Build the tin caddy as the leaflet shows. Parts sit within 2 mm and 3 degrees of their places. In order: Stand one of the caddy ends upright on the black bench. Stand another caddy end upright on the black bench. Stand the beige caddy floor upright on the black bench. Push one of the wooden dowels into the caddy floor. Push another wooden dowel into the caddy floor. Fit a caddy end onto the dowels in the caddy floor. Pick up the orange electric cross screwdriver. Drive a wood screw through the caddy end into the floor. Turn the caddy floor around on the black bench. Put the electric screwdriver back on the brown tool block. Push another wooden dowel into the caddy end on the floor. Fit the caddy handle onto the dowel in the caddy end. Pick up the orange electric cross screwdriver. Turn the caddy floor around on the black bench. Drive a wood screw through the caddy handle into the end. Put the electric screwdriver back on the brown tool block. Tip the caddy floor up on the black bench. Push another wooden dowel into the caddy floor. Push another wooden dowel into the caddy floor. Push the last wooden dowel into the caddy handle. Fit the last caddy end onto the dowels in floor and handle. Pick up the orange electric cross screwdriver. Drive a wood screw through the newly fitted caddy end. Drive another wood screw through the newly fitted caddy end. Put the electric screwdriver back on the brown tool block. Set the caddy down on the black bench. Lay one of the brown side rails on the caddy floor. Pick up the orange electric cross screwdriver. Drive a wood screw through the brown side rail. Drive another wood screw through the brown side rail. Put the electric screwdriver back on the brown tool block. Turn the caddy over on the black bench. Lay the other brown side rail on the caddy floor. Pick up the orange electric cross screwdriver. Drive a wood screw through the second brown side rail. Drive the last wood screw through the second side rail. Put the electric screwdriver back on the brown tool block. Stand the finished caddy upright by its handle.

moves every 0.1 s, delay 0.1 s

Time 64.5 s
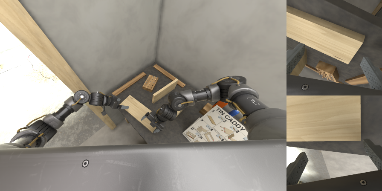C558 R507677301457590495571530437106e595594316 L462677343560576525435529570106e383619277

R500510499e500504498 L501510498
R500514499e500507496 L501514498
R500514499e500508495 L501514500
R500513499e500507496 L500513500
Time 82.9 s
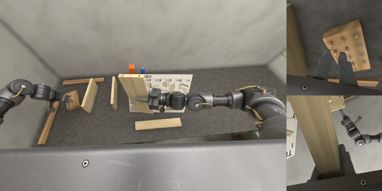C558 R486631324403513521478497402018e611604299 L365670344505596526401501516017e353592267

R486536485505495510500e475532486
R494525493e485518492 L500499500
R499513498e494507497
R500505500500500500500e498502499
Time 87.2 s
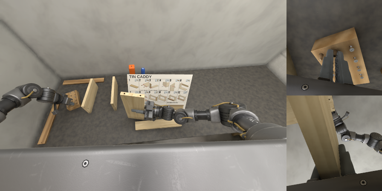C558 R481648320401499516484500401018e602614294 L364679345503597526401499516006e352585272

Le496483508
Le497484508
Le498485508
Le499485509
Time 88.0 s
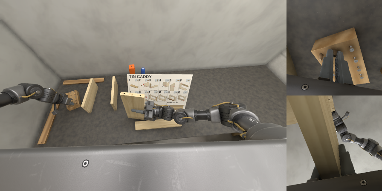C558 R481648320401499516484500401018e602614294 L364678345504597526401499515006e350572280

hold
hold
L500494499
L501486500
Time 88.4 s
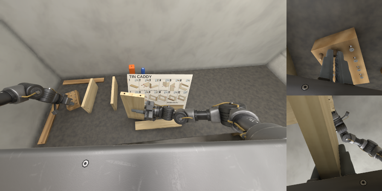C558 R481648320401499516484500401018e602614294 L364678345504597526401500516006e350571280

L507475499500503500500e494484496
L515467498500506500500e492478493
L529460495500512500500
L543456493500517500500
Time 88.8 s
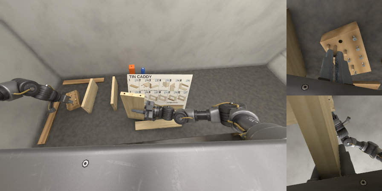C558 R481648320401499516484500401018e602614294 L370666344506597526403499524006e348564278

L551455491500520500500
L553455491499520499500
L553457491499521499500
L556458491499522499500
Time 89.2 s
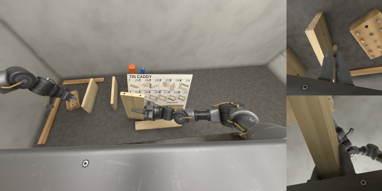C558 R481648320401499516484500401018e602614294 L390647340513596523413500549006e347558278

L556460490499522500500e509483522
L557461490500523500500
L557462490500523500500
L558462490499523500500
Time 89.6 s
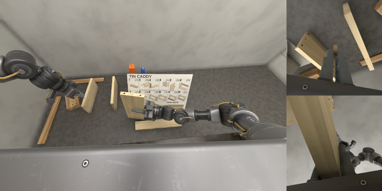C558 R481648320401499516484500401018e602614294 L412631335519596519432499573006e351551288

L558461490499522500500
L558462489499522500500e529470538
L558462489499523499500e532464536
L558462489499523499500e536464535
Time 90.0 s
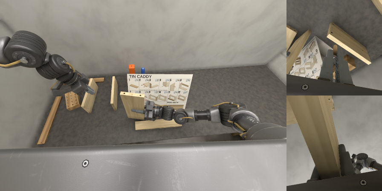C558 R481648320401499516484500401018e602614294 L435616330523597512458499591006e363541302

L558463489500523500500
L558464489500523500500
L558464489500523499500
L558465489499523499500
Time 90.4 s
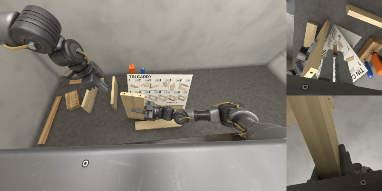C558 R481648320401499516484500401018e602615294 L458602326526597504488499599006e381529315

L560473488499524500500e554475525
L563482487500525500500e561480524
L565490488500526499500e563487521
L562496489500525499500
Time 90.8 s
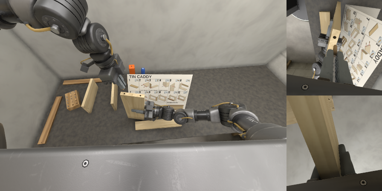C558 R481648320401499516484500401018e602615294 L483593320525597494523500597006e404520324

L546506491500519499500
L527515494500511499500
L510518498
L501516500
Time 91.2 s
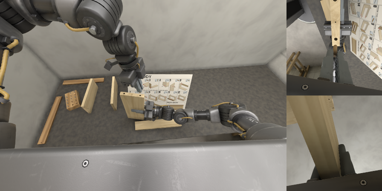C558 R481648320401499516484500401018e602615294 L496597317524596489541500591006e418523328

L499509500
hold
hold
hold
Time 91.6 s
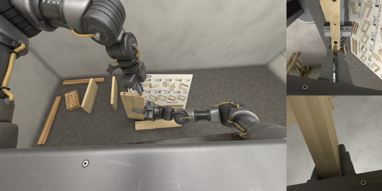C558 R481648320401499516484500401018e602615294 L497600317525596489541500591006e419525329

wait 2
L499502501500500501500
L498504501
L498507501499500501500
L498508500
L499507500
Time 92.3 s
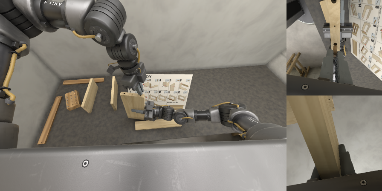C558 R481648320401499516484500401018e602615294 L496602317523597489541501591006e419526329

L500505500
L500504500
hold
hold
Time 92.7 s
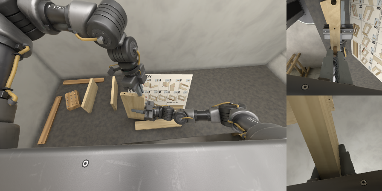C558 R481648320401499516484500401018e602615294 L496603317523597489541501591006e419527329

hold
L499503501
L499505501
L499508501
L499511500
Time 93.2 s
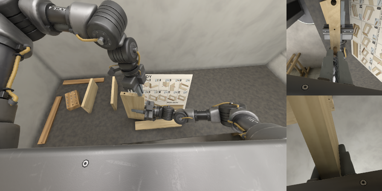C558 R481648320401499516484500401018e602615294 L496604318524596488541501591006e419528330

L499513500
L499514500
L499514501
L499513501
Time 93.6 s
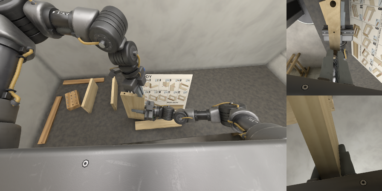C558 R482648320401499516484500401018e602614295 L496607318524596489541501591006e419530330

hold
hold
L499505501
L499501501500500501511
L499500501
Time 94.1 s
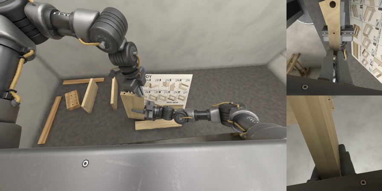C558 R481648320401499516484500401018e602614295 L496607318524596489541501591006e419530330

L499500500
hold
L500499500
L500493500
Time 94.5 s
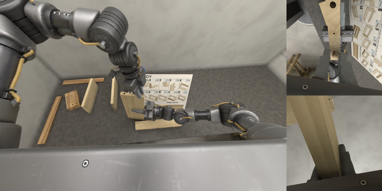C558 R481648320401499516484500401018e602614294 L496607317523597489540501591017e420530330

L498486501
L484483504
L468484507500498500500e467487490
L450490511500493500500e450491485
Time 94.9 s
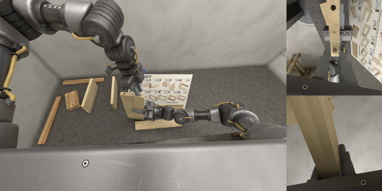C558 R481648320401499516484500401018e602614294 L488600319524597489539501592017e413526328

L440496513500486500500
L436507514500478500500
L438516515500471500500
L441526514499469500500
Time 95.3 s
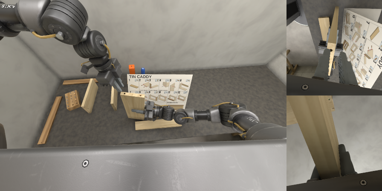C558 R482648320401499516484500401018e603614294 L467603325526597496513500599017e389528320

L442532514500468501500
L443535514500469501500e455524471
L443536514500469501500
L443536514500468500500
